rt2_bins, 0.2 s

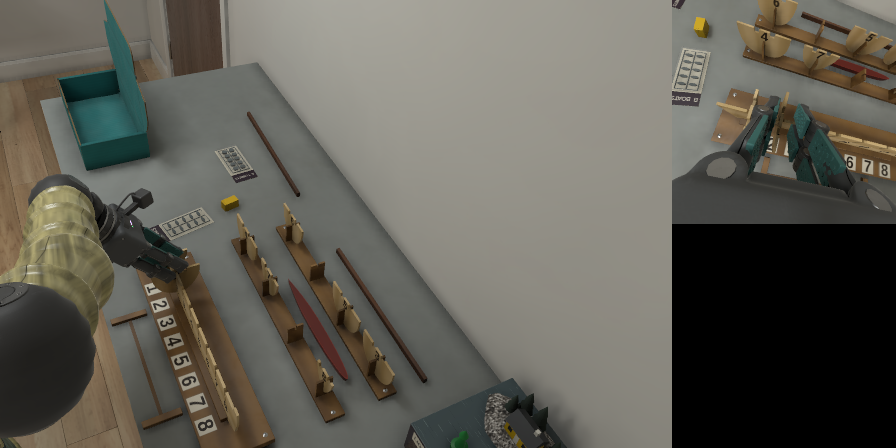R 634 -233 118, 59 -11 -80, -18 -98 0, 22. Camera 374 -966 948, 47 55 -69, 80 -59 8

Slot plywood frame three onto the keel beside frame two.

0 139 112 142 127 127 107 205
